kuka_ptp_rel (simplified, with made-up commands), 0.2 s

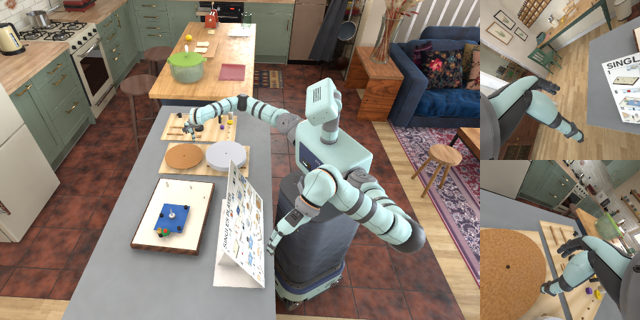R joints 42 85 -23 96 100 -133 146, 476 -552 129, 0 -1 -100, 9 -100 1, 64, tips 12 1 104, 20 78 106, 6 78 105. L joints 113 89 -62 99 128 -117 87, 496 332 391, 0 0 -100, -98 -20 0, 81, tips 13 10 103, 18 -89 104, 3 -90 105. Torso joints 212. Base. Camera 807 667 1089, -34 -65 -68, -89 45 1

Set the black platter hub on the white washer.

R: PTP_REL {A1 -5.20, A2 4.26, A3 3.32, A4 -3.57, A5 1.17, A6 2.78, A7 -0.23}
R: GRIP(64.6)
L: PTP_REL {A1 0.87, A2 -0.15, A3 0.02, A4 -0.51, A5 0.62, A6 -0.91, A7 0.25}
SET_torso({t1 -3.8})
